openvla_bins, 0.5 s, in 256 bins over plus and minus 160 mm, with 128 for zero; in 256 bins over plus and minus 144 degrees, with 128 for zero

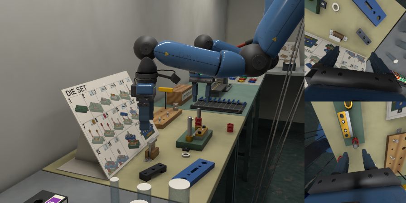R 201 -9 1240, 0 97 24, -92 -10 39, 42. L -17 60 938, 0 97 25, -12 24 -96, 94. Base. Camera 450, 0 -97 -25

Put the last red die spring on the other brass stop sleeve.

205 161 163 128 128 128 125 128 128 128 128 128 128 255 128 128 128
